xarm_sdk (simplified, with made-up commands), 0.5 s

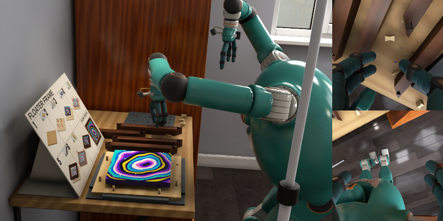R 281 -177 283, 0 0 -100, -17 -99 0, 113, tips 0 -65 145, 12 64 147, -12 65 146. L 502 82 82, -6 8 -99, 60 -79 -10, 34, tips 0 26 145, 12 -25 146, -12 -25 146. Base. Camera 123 1587 736, 21 -91 -36, -97 -24 5
right.set_servo_cartesian([281.1, -177.0, 283.4, 179.9, -0.2, -9.8])
right.set_gripper_position(759)
right.move_thumb(0.0, -65.1, 145.3)
right.move_index(11.5, 64.4, 146.8)
right.move_middle(-11.5, 64.9, 146.3)
left.set_servo_cartesian([502.0, 82.3, 81.8, -174.2, -0.1, 37.4])
left.set_gripper_position(228)
left.move_thumb(0.0, 25.9, 145.4)
left.move_index(11.5, -25.2, 146.4)
left.move_middle(-11.5, -24.8, 146.3)
base.move(0.0, 0.0, 0.0)

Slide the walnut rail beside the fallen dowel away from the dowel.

right.set_servo_cartesian([280.9, -176.9, 283.3, 179.9, -0.1, -9.8])
right.set_gripper_position(758)
right.move_thumb(0.0, -65.3, 145.3)
right.move_index(11.5, 63.9, 146.5)
right.move_middle(-11.5, 64.9, 146.2)
left.set_servo_cartesian([519.8, 19.5, 60.6, -179.8, -0.1, 12.0])
left.set_gripper_position(230)
left.move_thumb(0.0, 26.1, 145.4)
left.move_index(11.5, -25.1, 146.3)
left.move_middle(-11.5, -25.1, 146.7)
base.move(-0.1, 0.0, 0.0)
